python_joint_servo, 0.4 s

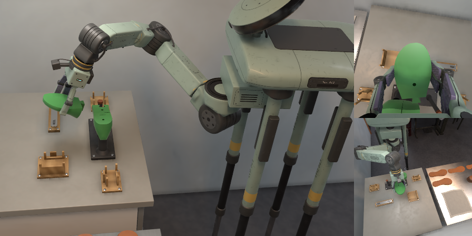R joints 53 113 -64 102 -80 93 43, 747 38 184, 41 3 -91, 21 -98 6, 75. Torso joints 604. Base. Camera 584 1336 1072, -13 -80 -58, -99 9 9
arm.servo_j([0.930, 1.969, -1.121, 1.784, -1.404, 1.627, 0.742])
arm.gripper.move(0.075)
torso.move(0.604)
base.move(0.000, 0.000, 0.000)

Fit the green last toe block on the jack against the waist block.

arm.servo_j([1.005, 1.998, -1.093, 1.793, -1.366, 1.644, 1.013])
arm.gripper.move(0.066)
